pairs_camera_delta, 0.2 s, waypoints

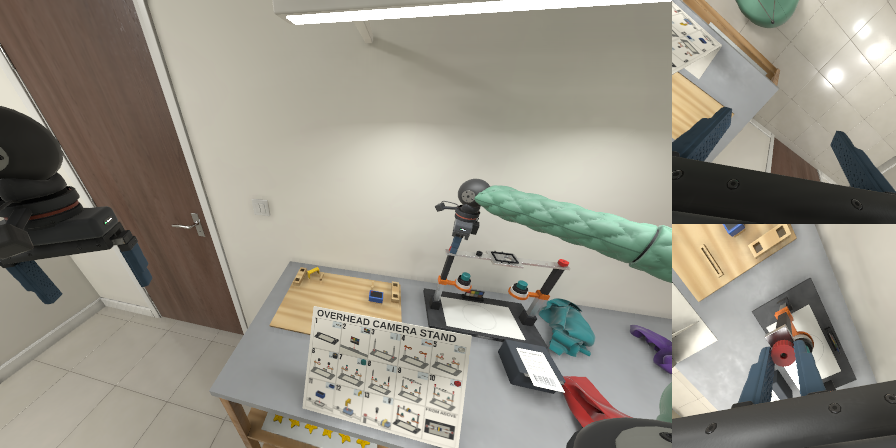R 418 85 793, -3 86 51, 48 -44 76, 23. L -371 96 351, 0 87 50, -96 14 -25, 110. Base. Camera 797, 0 -87 -50

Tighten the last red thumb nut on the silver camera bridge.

R: position x=+1 y=+0 z=+1 rotation rx=-0.1 ry=-0.2 rz=+0.0 grip=+13 | L: position x=+0 y=+0 z=+0 rotation rx=+0.0 ry=+0.0 rz=-0.1 | base forward=+0 left=+0 turn_left=+0.0
